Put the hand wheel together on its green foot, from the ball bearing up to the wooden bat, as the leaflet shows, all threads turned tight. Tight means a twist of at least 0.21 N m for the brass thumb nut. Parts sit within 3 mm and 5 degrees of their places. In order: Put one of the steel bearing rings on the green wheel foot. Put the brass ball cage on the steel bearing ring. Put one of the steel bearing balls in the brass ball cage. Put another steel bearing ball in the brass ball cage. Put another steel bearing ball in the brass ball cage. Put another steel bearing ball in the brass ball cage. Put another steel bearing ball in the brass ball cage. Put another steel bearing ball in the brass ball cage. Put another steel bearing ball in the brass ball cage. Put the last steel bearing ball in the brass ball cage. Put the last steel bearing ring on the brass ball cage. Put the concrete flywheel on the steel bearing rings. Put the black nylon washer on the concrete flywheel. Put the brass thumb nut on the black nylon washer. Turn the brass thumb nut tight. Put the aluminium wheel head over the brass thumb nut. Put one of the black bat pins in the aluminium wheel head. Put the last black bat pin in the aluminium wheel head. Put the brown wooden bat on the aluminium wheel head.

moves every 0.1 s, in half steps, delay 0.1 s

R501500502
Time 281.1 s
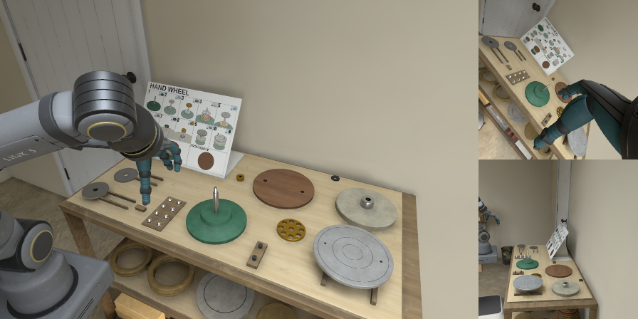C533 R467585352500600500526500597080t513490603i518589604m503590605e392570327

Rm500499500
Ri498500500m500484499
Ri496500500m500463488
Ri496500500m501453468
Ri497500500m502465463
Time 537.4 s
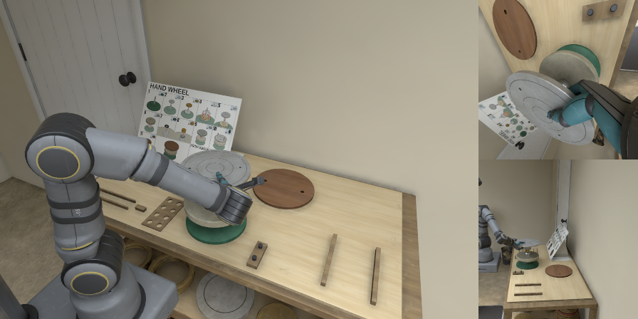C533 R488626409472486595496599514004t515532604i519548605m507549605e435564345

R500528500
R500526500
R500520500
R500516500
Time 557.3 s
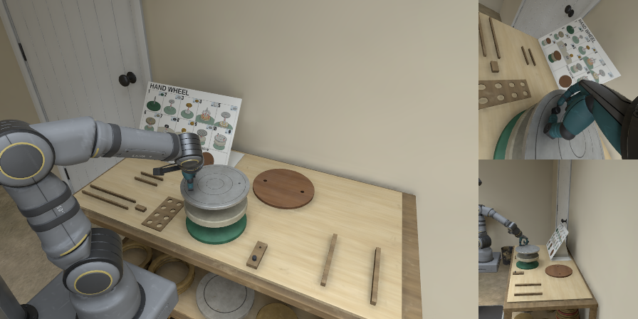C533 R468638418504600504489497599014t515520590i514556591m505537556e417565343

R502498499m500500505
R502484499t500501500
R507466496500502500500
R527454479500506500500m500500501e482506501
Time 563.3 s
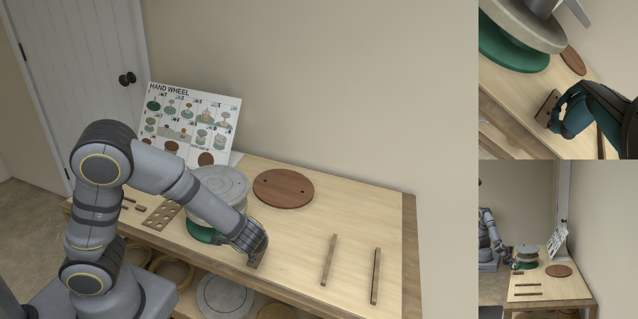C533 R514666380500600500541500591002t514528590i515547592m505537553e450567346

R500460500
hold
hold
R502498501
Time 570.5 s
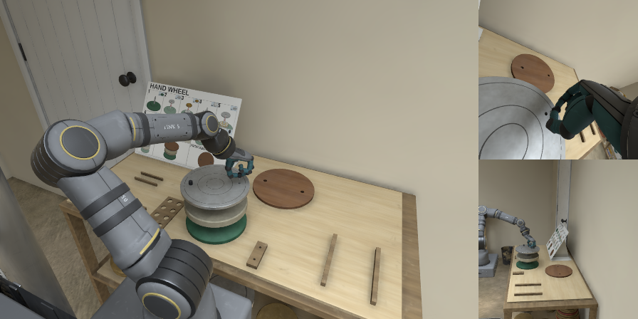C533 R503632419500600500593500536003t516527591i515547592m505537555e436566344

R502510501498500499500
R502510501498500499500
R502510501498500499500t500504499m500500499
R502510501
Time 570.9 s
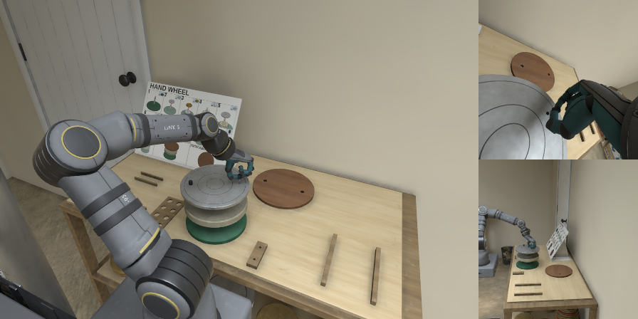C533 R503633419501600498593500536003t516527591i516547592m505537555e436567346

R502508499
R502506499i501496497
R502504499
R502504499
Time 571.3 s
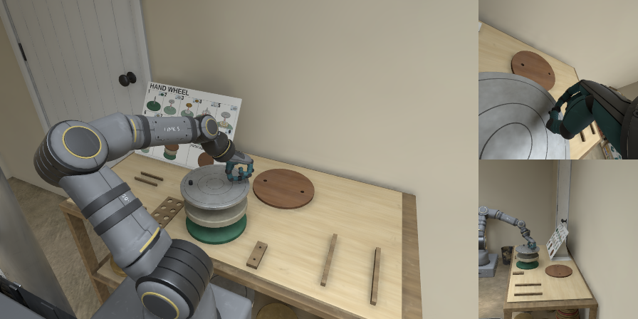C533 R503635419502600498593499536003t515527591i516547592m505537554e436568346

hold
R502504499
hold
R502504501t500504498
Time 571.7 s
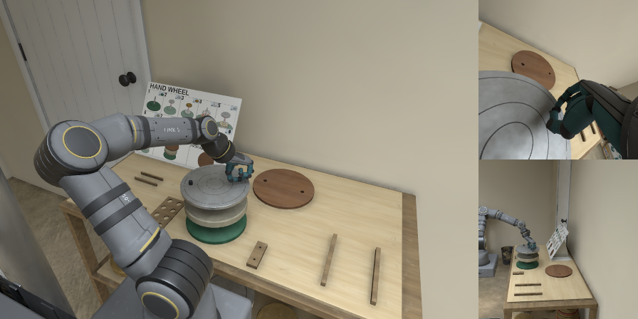C533 R503636419501600498593499536003t515527591i516547591m505537554e436568346

R502504501
R502504501m500500499
R502506499
R502506499
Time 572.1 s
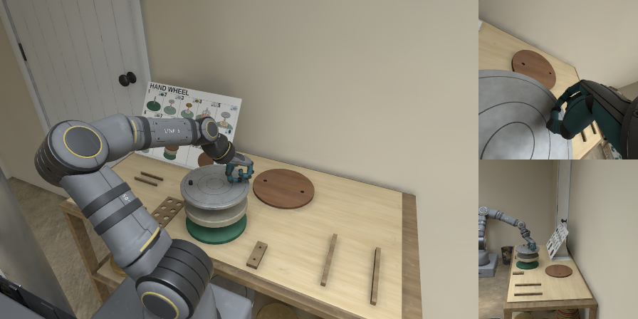C533 R504637419501600498593499536003t515527590i516547591m505537554e436568347

hold
hold
hold
Rt500503499i500497498
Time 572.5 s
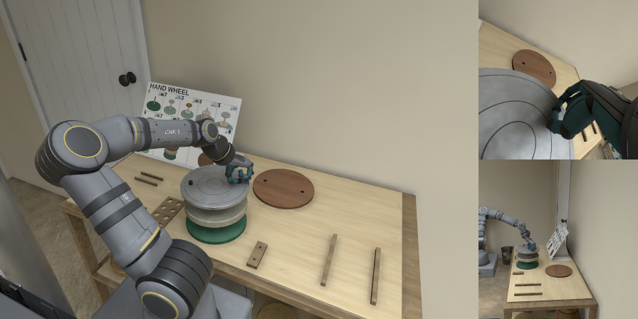C533 R503637419501600498593499536003t515527590i516547591m505537553e436568347

Rt500501500i500499500
Rt500499500i500501500
Rt500498500i500501500
Rt500498500i500502500
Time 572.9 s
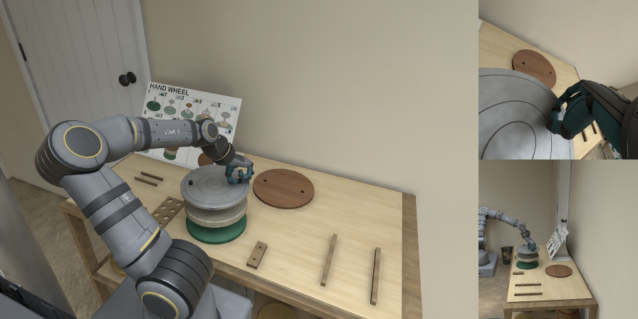C533 R503637419501600498593499536004t515526591i516548592m505537553e436568347

Rt500497500i500503500
Rt499494501i499508500m500500502
Rt499496500i499508500m500500505
Rt500499500
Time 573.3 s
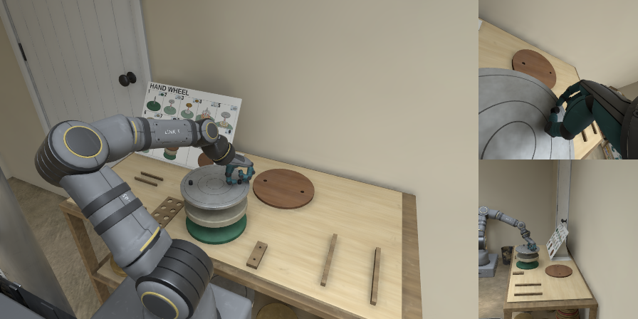C533 R503637419501600498593499536012t515521591i515554592m505537554e436568347

Ri499502500m500500505
R502498501t500501500m500499504
R502486501m500499504
R502470499
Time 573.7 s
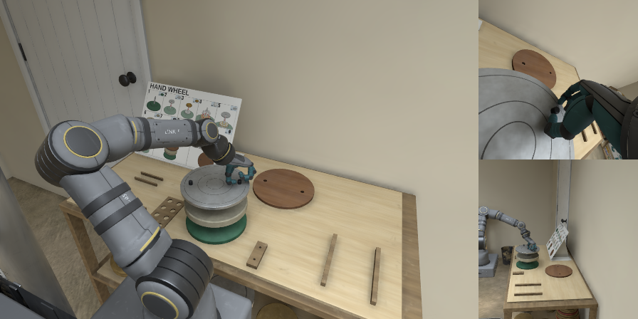C533 R503637419501600498593499536013t515521591i514557592m505537560e436568347

R502448499
R502432499
R502418501
R502414501
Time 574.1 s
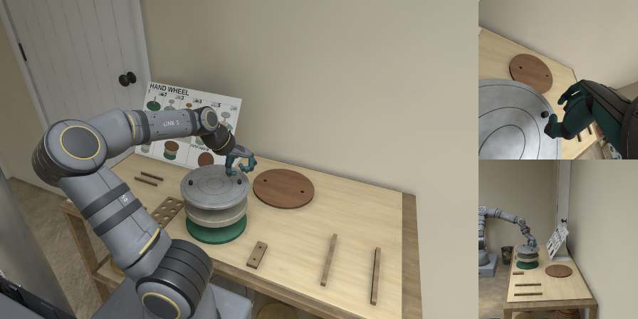C533 R503628419501600498593499536013t514521591i514557592m505536562e436567345

R502422499
R502436499
R502462499
hold
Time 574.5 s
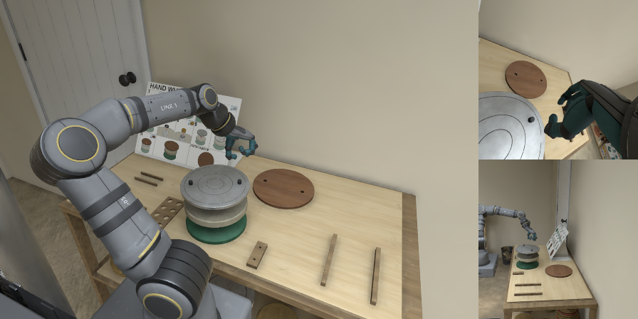C533 R503615419501600498593499536013t514521591i514557592m505536562e438564342

R502496501
hold
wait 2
R501496502501498502500
R496484507503492503500e505494494
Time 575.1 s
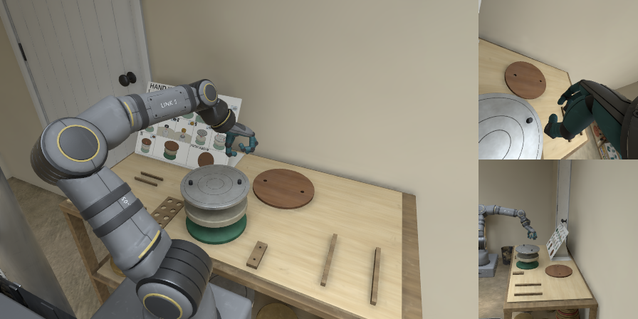C533 R503614419501600498593499536013t514521591i514557592m505536562e438564342

R492468515507484508500e515486487
R490450522512474511500e527476479
R490432528517466516500e543466470
R493416531522458516500e557458466
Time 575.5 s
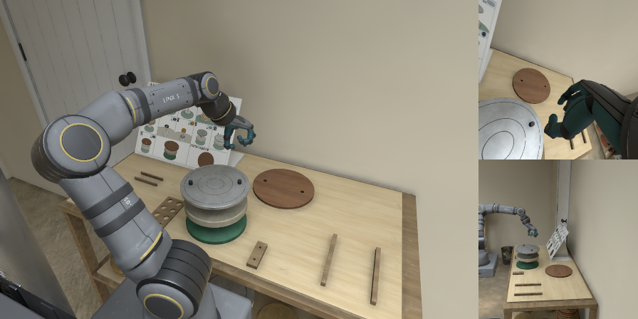C533 R502608422497600502589502546013t514521591i514557592m505536562e440562340

R502404533526452517500e573454464
R516400531529448519500e590454465
R536400529532448517500
R559410528536448514500
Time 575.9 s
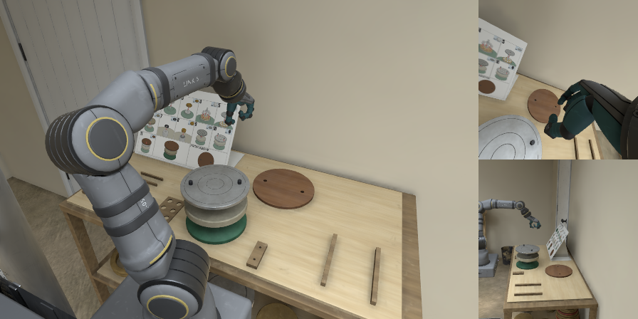C533 R501591428484598515571501570013t514521591i514557592m505536562e452554334

R582426530537450512500
R604454534536452508500
R622488538534458502500e646502515
R634528543530464497500e643518530
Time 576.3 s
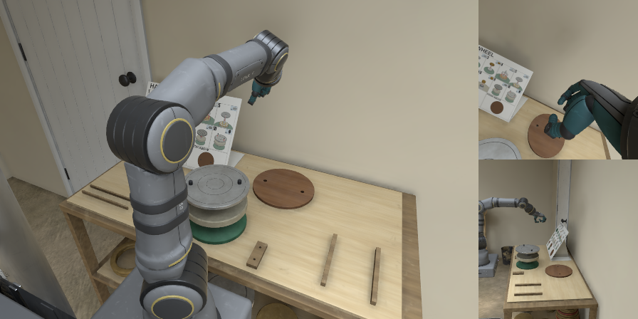C533 R515579434471592528547488587013t514521591i514557592m505536562e474549331

R636570551525470493500e631534548
R631608555517474489500e621550562
R622642557511476482500e607562572
R606668554504478478500e592572577
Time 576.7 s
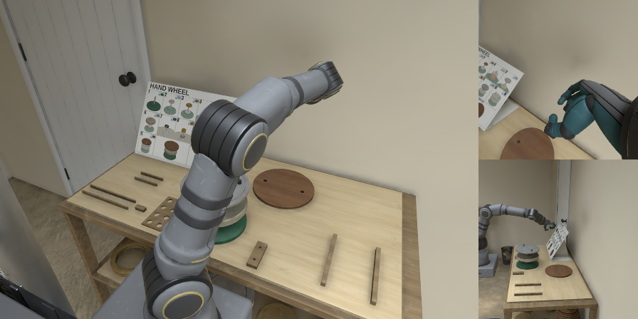C533 R539591443469589535529474592013t514521591i514557592m505536562e498554338

R588684549498480473500e574578580
R566690541495480470500e557582577
R550688533491480469500e541582573
R534678523488480468500e528578567
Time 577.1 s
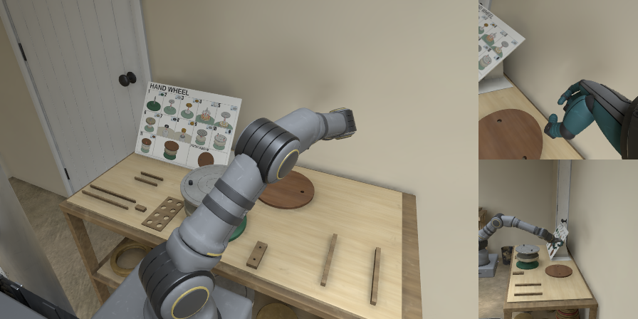C533 R554623451479593530512472595013t514521591i514557592m505536562e513568352

R522660516487480471500e518572559
R511636509489480472500e509562550
R507610504491484476500e503550539
R504582501492488481500e500538529
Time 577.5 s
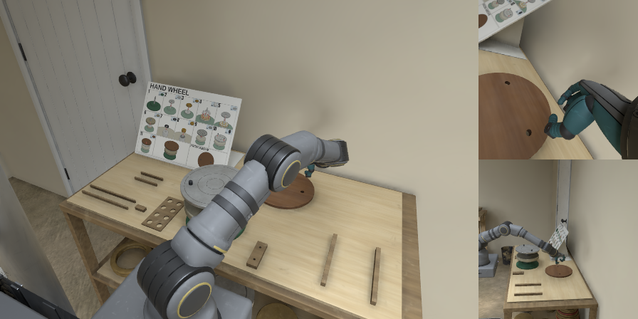C533 R558651453492597521496479598013t514521591i514557592m505536562e517581363

R502552499494492487500
R500526500
hold
hold
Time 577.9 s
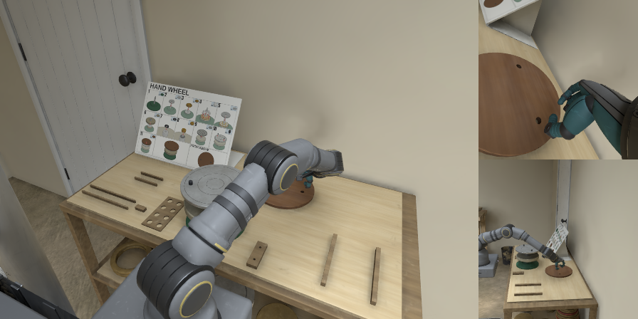C533 R559661453498598517490483598013t514521591i514557592m505536562e517587367

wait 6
Rt501500500i500501500
Rt515508502i499511505m500500508
Rt533523498i500530507m498514531
Rt539539488i503548498m498554541
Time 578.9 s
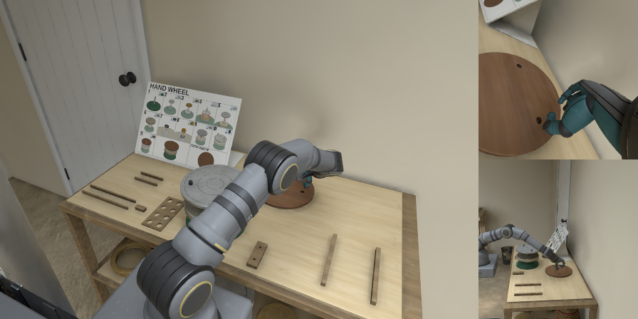C533 R559661453498598517490483598012t523525593i513564595m505536568e517587367

Rt526548476i506546488m499583520
Rt501547471i507529486m500577491
Rt490531478i506512491
Rt492513491i503504497m501509493
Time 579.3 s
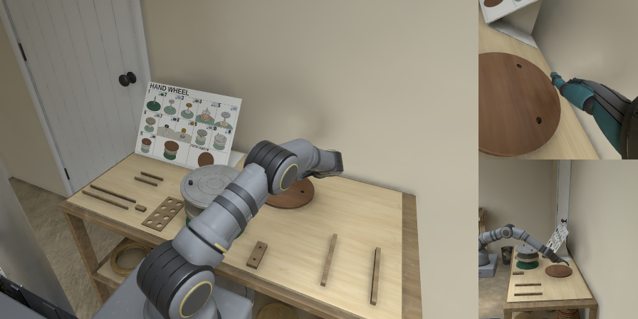C533 R559661453498598517490483598026t557579567i520615587m503620594e517587367

Rt498498502i498489510m500489508
Rt497486510i492463522m500453517
Rt488474512i493438520m500423494
Rt478465505i497439509m502429467
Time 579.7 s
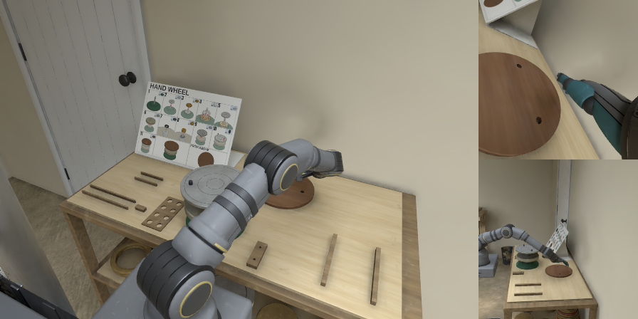C533 R559661453498598517490483598004t548577570i516595602m503593605e517587367

Rt473465496i500461500m503461462
Rt480476494
Rt490487497i500493498m500498493
Rt495495499m500499495
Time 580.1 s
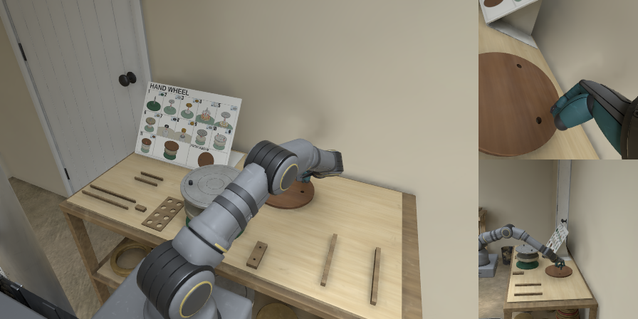C533 R559661453498598517490483598000t521540569i514545606m505537568e517587367

R499504498t497498498m500500495
R499520496t498499498
R499534496i500499500
R501540496500498500500
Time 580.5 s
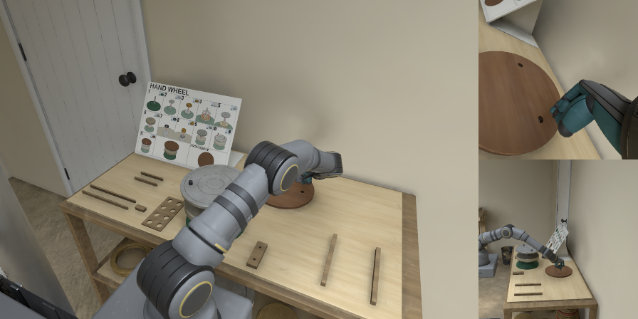C533 R558663453498598517490483598000t518537568i514541605m505537562e518587367

R501534496
hold
R499508498
hold
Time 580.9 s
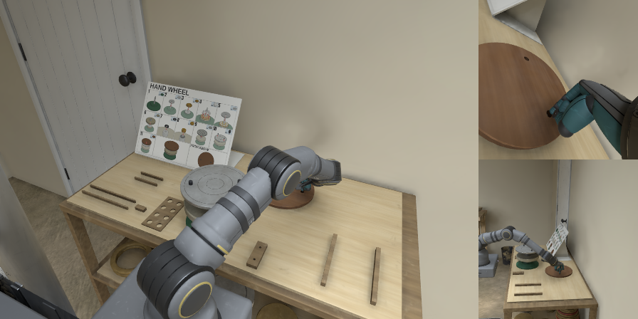C533 R559668452498598517489483598000t518537567i514540604m505537562e519590367

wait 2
R500500500
R500504500
R500508500499500502500
R500510500
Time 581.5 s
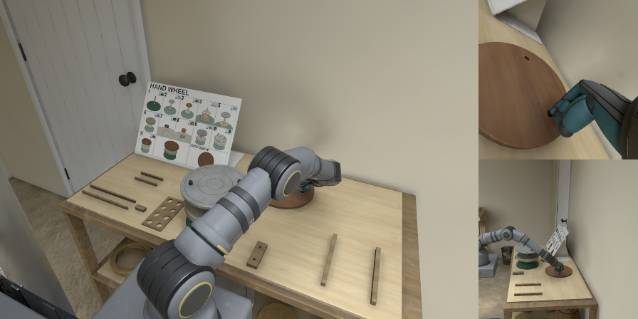C533 R558668452498598517489483598000t518537567i514540604m505537562e519590367

R502512499
R502512501
R502512501
R500512500500502500500
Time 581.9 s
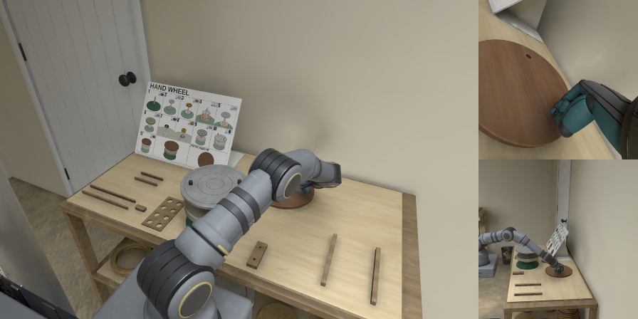C533 R559670452497599517489483598000t518537567i515540604m505537562e520592367

R500510500
hold
R500500500i500502501
hold
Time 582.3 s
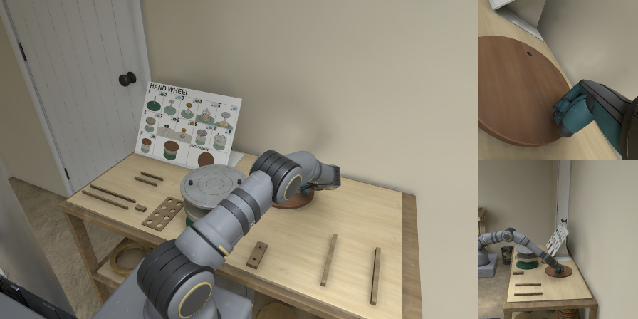C533 R559672452497599517490483598000t518537567i515539604m505537562e520593368

hold
hold
Ri499502501
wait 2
R498500492
R496500480i499503501
R494500466
R494500454
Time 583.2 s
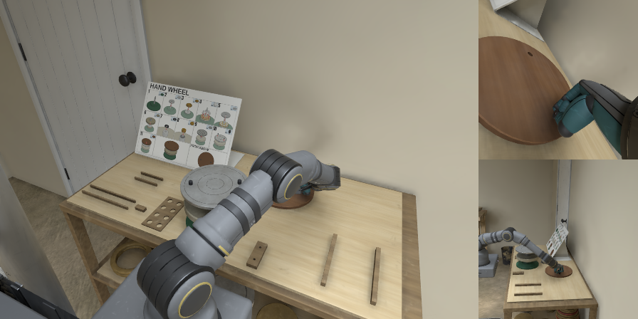C533 R558672451497599517490483598000t518537567i514541605m505537562e520592367

R493500448
R493500443
R493500443i500497499
R494500445
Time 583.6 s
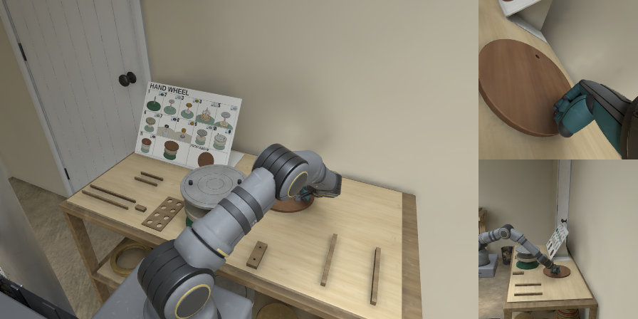C533 R557672443498599517490483598000t518537567i514545606m505537562e521585361

R492500446i500496499
R492500446i500497499
R492500444
R492500446i501494498
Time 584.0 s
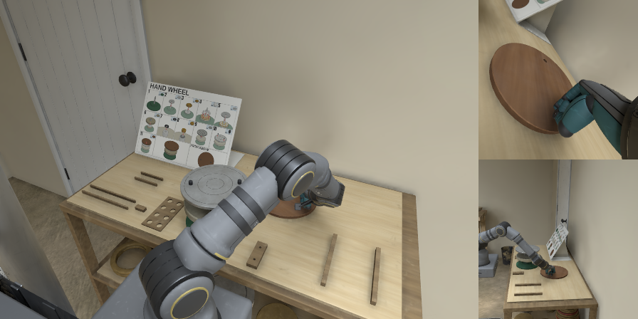C533 R556672433498599517490483598000t518537567i514544606m505537562e522580355

R493500450
R494500460
R496492472i500498499
R500478485
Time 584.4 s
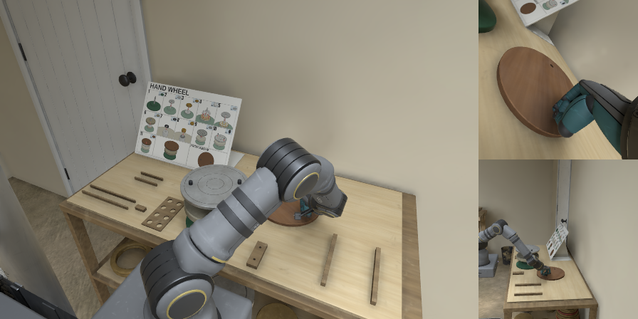C533 R554672425498599517490483598000t518537567i515539604m505537562e523576350

R500458494
R501438498i500502501
R500428500i499503501
R498428501
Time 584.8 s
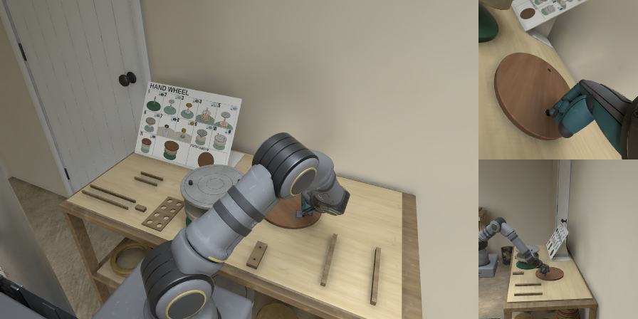C533 R554666423498599517490483598000t517537567i515537604m505537562e520572348

R499446502
R500470500
hold
hold
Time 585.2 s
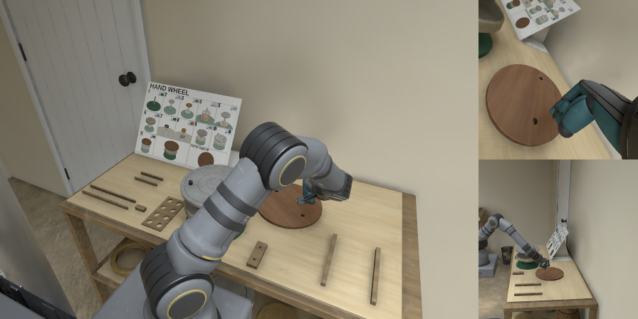C533 R554656423498599517490483598000t518537567i515539604m505537562e515567347

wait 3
R501500502
hold
R501502502
hold
hold
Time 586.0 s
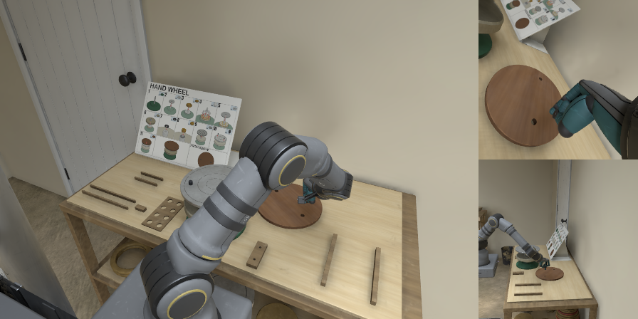C533 R554656423497599517490483598000t518537567i515539604m505537562e515567347

hold
hold
Rt500500508i499510503m500500505
Rt498493524i499524504m499505521
Rt496472536i502539502m499526538
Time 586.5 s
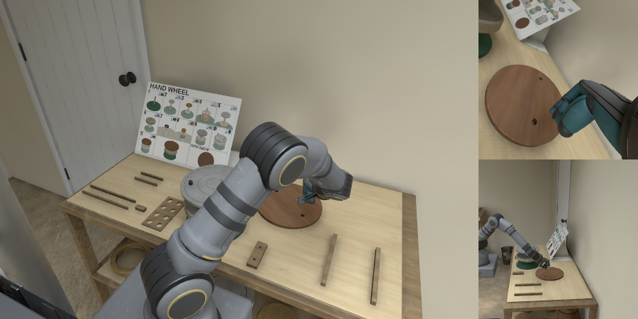C533 R554656423497599517490483598000t517537572i514544606m505537566e515567347

Rt496458528i505539499m500548536
Rt498462513i504526498m501542521
Rt499476499i504516496m501529504
Rt499489498m501513499
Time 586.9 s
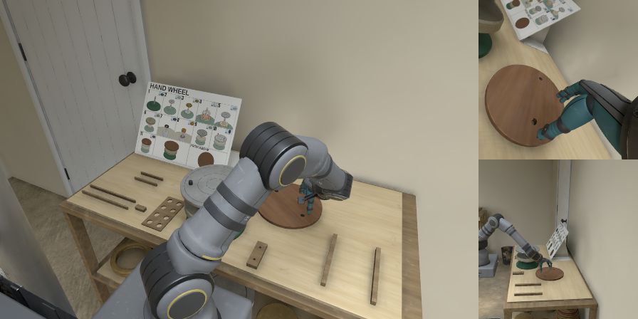C533 R554656423497599517490483598072t513497605i518583606m505581606e515567347

hold
hold
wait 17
R499498502500498500500t500502501i500499501m500499500
R489500520498492499500t500511501i500490501m500494500
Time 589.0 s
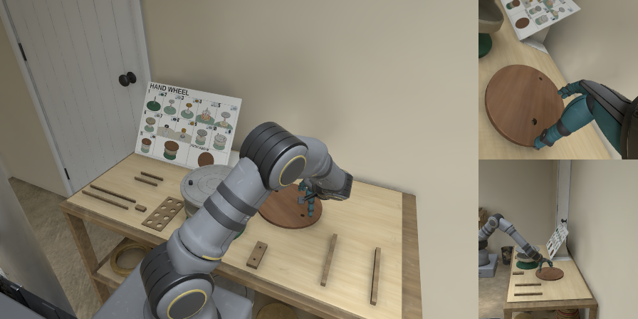C533 R554656423497599517490483598080t512490603i520589604m506590605e515567347

R475502541495486497500t500516501i500485501m500488500
R457504571490478495500t500511500i500487500m500488500
R444504592486470494500t501508500i500489500m500488500
R434504607483464493500m500488500
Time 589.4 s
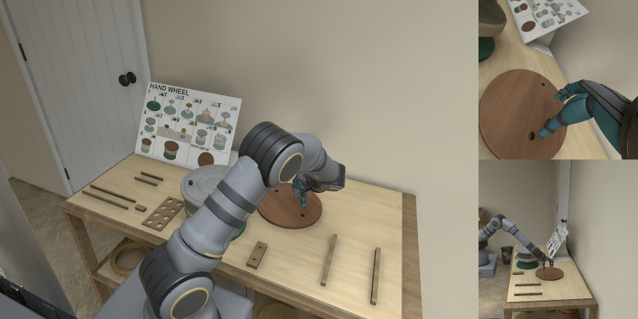C533 R549656431498599513480487597059t512504607i520574605m505578605e515569351

R431504612483462493500t500502498i500495500m500489500
R436504607484464494500t500507500i500495500m500495500
R443504594486468494500t500504500m500497500
R453504575488476495500t500504500
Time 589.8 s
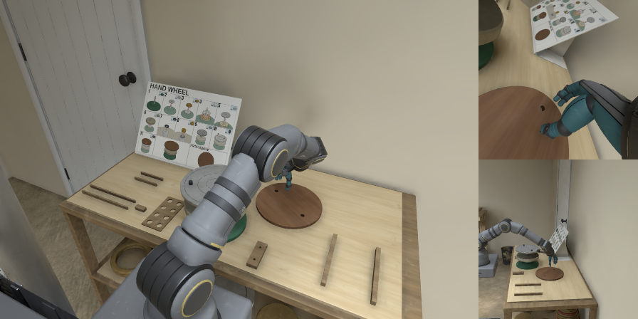C533 R538657450500600502458498591045t513509605i520566605m505567605e512578365

R466502554493482496500t500504500
R480502531i500498500m500498500
Rt500501500i501500500m500499500
Rt500501500i500501500
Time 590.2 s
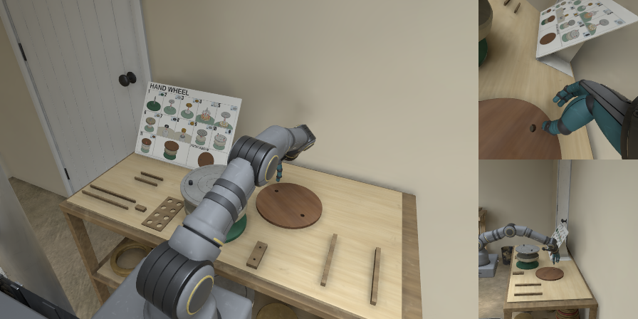C533 R532658459502600497449504586039t513513605i520564605m505565605e509588374

R500498500i500501500
hold
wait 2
R502518501
R502538501
